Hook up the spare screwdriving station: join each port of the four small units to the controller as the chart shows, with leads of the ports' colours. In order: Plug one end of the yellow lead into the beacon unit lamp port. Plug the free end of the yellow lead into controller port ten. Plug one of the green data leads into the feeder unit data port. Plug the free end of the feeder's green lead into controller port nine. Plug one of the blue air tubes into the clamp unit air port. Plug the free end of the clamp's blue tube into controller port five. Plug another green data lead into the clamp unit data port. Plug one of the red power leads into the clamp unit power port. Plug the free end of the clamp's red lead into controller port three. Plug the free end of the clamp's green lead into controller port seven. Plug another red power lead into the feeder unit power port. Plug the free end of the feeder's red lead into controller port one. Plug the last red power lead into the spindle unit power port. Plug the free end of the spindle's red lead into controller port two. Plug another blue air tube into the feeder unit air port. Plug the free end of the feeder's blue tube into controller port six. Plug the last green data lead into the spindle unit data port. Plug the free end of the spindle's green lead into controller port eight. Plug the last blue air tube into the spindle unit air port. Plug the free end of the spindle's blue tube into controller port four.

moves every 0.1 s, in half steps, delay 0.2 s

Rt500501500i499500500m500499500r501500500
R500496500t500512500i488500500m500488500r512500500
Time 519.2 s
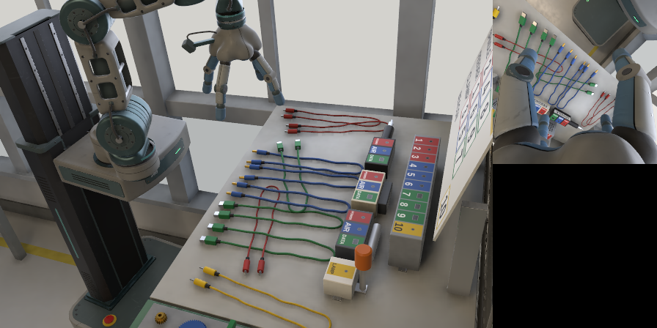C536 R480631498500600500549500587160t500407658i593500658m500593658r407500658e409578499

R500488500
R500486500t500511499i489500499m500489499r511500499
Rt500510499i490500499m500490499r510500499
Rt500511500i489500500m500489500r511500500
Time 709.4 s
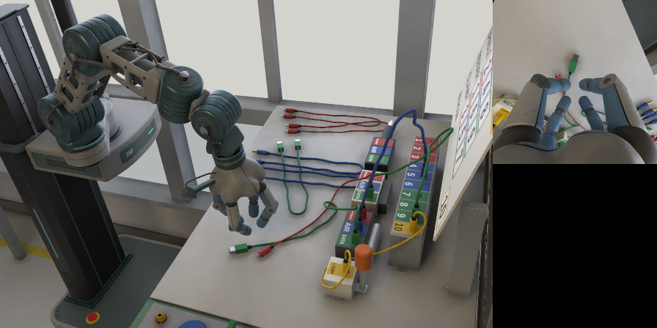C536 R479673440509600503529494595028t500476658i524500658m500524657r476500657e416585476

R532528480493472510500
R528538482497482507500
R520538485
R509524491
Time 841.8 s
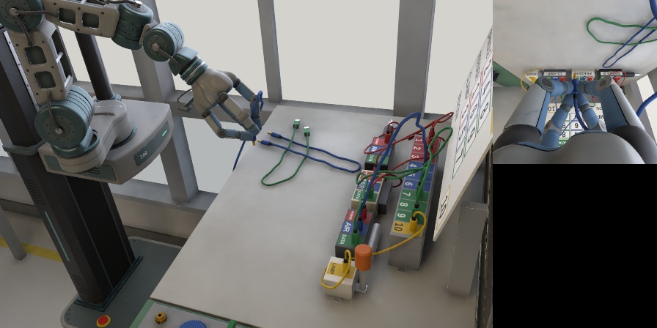C536 R487644479562574475575452545006t500484656i517500657m500509655r491500655e378567498

R599532491
R596538494499500497500
R592538493
R592536488
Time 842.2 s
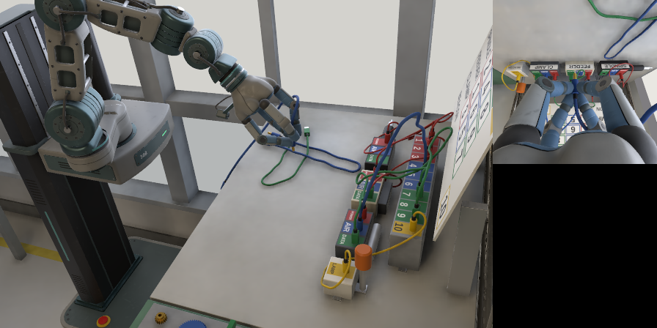C536 R508649476563573475575451545006t500484656i517500657m500509655r491500655e400569498

R588532482
R587528479
R583522475
R576522474
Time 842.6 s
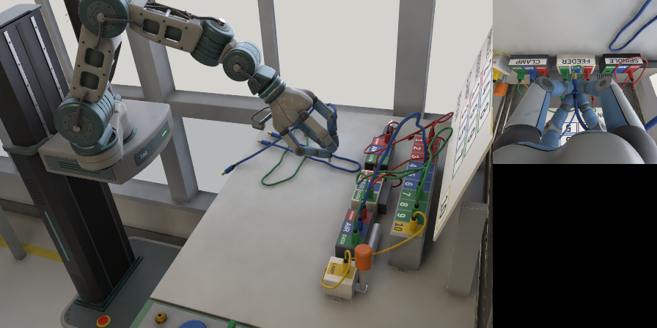C536 R527656473563573475575451545006t500484656i517500657m500509655r491500655e420575497

R560526480
R544530486
R530532492
R520532496
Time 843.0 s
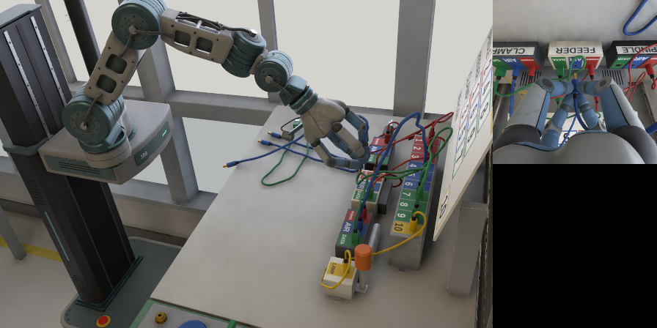C536 R542662467563573475575451545006t500484656i517500657m500509655r491500655e435582495

R512520499t500525485i463500473m500468475r533500474
Rt500519489i470500481m500475483r526500482e501510498
Rm500476483r525500482
hold
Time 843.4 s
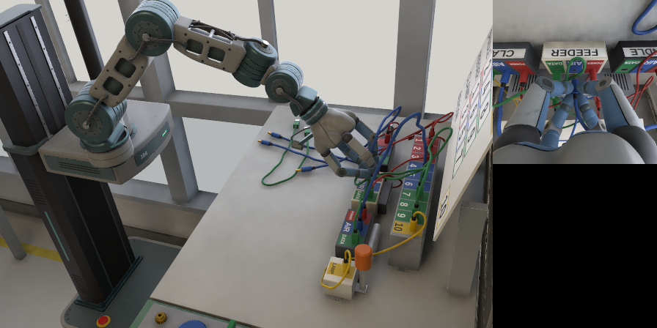C536 R546667466564573475574450545006t500484656i517500657m500509655r491500655e441586494

hold
hold
R504508497502500501500
R506514496503500504500
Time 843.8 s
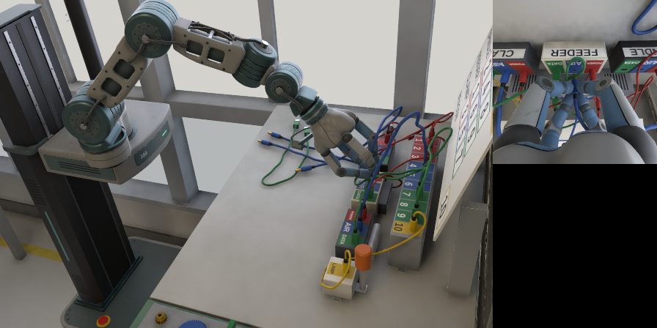C536 R546667466564573475574450545007t500484656i517500657m500510656r491500655e441587494

R506514496
R503512499
R503508499
R503506499t500521488i468500479m500474481r527500480
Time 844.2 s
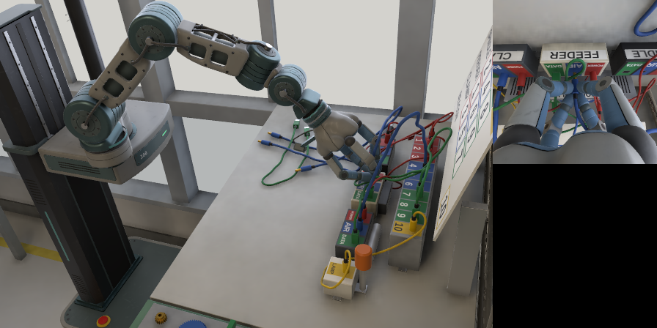C536 R547669465563574475575451544007t500484656i518500657m500510656r491500655e442588494

R504504497t500523486i465500476m500470477r531500477
R504506497t500525484i461500472m500467474r534500473
R503510499t500527483i460500470m500466472r535500471
R500512500
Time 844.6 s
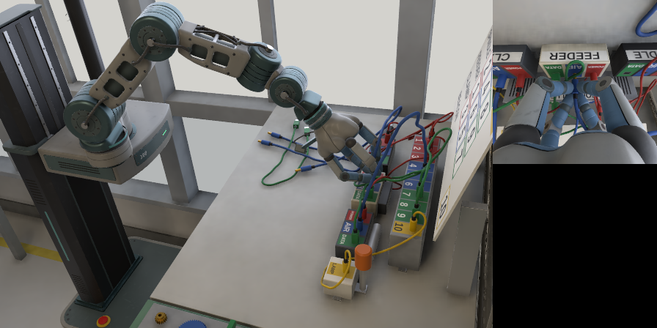C536 R547670465563574475575451544006t500484656i517500657m500509656r491500655e443589493

hold
hold
R500516500500500500500
R503524499499500497500
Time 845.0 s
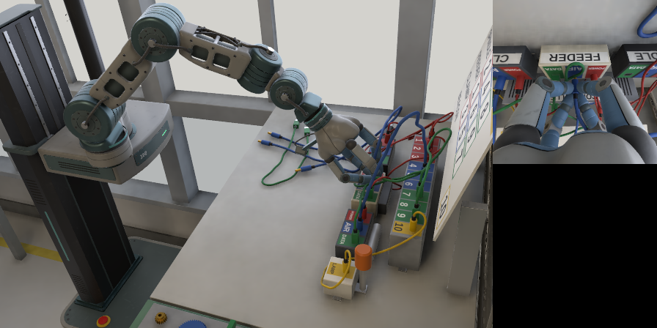C536 R547671465563574475575451544006t500484656i517500657m500509655r491500655e444589493

R503530499
R503528499501500498500
R503528499500500500500
hold
